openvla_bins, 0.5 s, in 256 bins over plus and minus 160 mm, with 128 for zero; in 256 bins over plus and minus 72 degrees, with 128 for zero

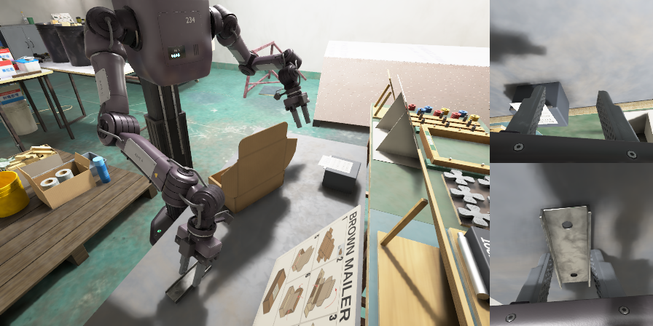R -139 283 625, -25 93 25, 78 35 -52, 40. L 252 -173 1062, 35 92 19, 71 -39 58, 55. Base. Camera 605, 0 -83 -56

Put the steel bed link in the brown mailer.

123 81 116 128 121 120 68 128 128 128 128 128 128 127 128 128 128
